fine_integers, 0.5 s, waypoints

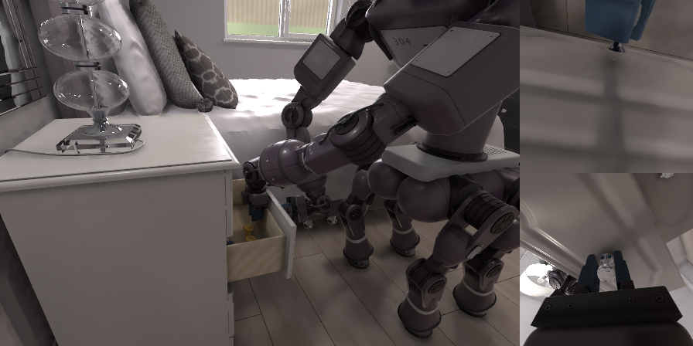R 564 -153 65, 100 1 -1, -1 50 -86, 25. L 647 -149 74, -3 -5 -100, 0 100 -5, 23. Camera 895 590 590, -30 -86 -42, -95 31 3
56423,-15344,6500,-8206,14180,-8057,2497,64738,-14876,7355,-18,-31111,761,2265

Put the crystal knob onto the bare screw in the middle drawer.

56703,-15411,6510,-8204,14174,-8060,0,64495,-14948,7350,-49,-31084,767,0
